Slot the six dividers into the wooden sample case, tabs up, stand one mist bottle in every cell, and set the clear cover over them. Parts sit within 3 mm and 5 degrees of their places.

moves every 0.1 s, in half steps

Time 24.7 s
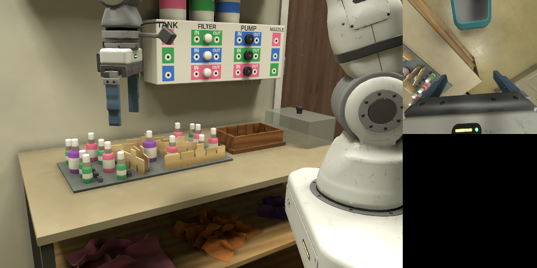C515 R461532414500600500489500401110e538424397

B514502352
B516498359
R498502506 B516497363
B514497365
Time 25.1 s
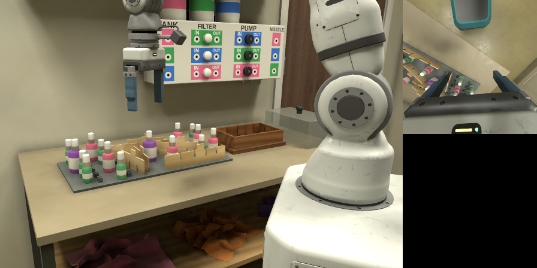C515 R467533448500600500462500408110e537424408

B516491376
R498502504 B518488388
B514492397
B514489405
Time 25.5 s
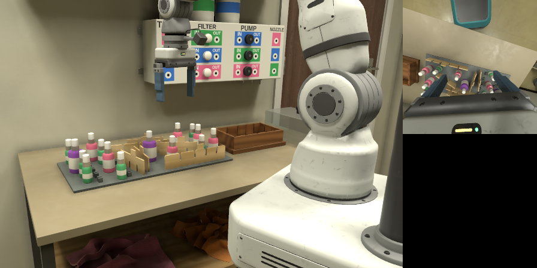C515 R483532477500600500437500423110e538424421

B515483425
R499506512 B511486435
B509485440
B510481457
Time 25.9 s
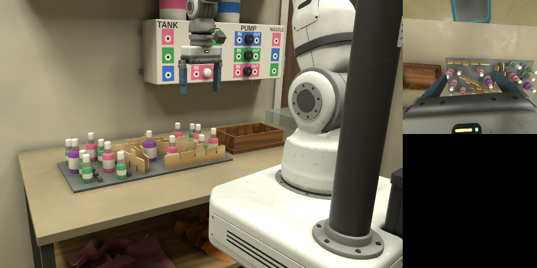C515 R497532497500600501422500437110e540424431

R501506510 B506482460
R498498494500498500500 B503481462
B502479467
R502502504 B500478468
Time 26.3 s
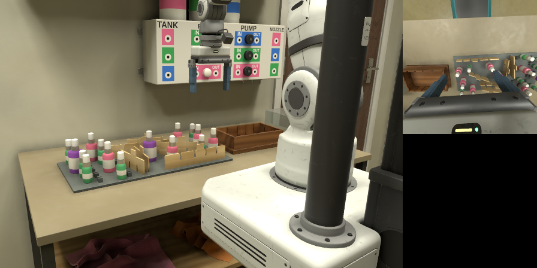C515 R504532506499600500417499444110e540424436

B500478472
B500477479
R500500500
hold
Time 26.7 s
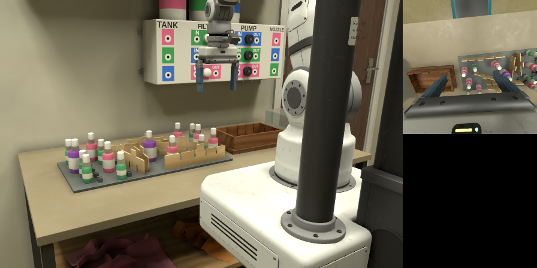C515 R509533509499600500415499448110e542424437

hold
hold
hold
hold
